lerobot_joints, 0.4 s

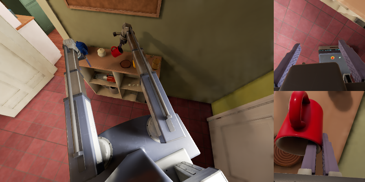R joints 5 187 187 23 -79 97, 878 -158 1041, 23 36 -90, 95 -29 13, 9. L joints 2 147 179 0 -90 0, 775 199 1018, 0 0 -100, 3 -100 0, 80. Torso joints 768. Camera 23 -23 1700, 45 -17 -88, -36 -93 0
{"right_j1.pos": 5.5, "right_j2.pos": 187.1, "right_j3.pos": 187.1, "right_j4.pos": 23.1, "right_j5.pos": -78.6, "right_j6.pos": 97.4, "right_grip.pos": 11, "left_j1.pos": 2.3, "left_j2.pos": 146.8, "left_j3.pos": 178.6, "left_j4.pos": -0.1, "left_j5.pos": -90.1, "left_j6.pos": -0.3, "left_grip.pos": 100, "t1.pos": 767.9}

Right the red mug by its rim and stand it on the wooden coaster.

{"right_j1.pos": 1.5, "right_j2.pos": 187.0, "right_j3.pos": 187.0, "right_j4.pos": 5.7, "right_j5.pos": -82.1, "right_j6.pos": 96.2, "right_grip.pos": 0, "left_j1.pos": 2.3, "left_j2.pos": 146.7, "left_j3.pos": 178.6, "left_j4.pos": -0.1, "left_j5.pos": -90.1, "left_j6.pos": -0.3, "left_grip.pos": 100, "t1.pos": 768.0}
